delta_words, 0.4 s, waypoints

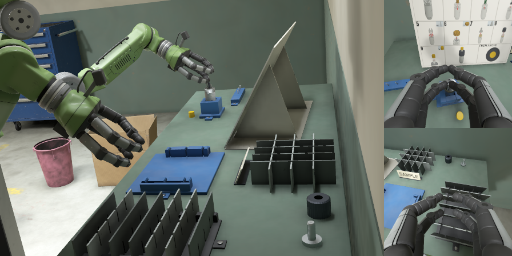R -151 301 808, 71 71 -2, -2 0 -100, 17, tips 18 -16 146, 18 17 146, -18 17 146, -18 -17 146. L 8 336 1510, 77 53 -35, -41 0 -91, 0, tips 18 6 146, 18 -7 146, -18 -7 146, -18 9 146. Base. Camera 469, -4 32 95, 99 12 0

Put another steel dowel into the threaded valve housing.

R right 0 open 1t500500500i500500500m500500500r500500500 L down 3t500497499i500503499m500504498r500496499 B500500500
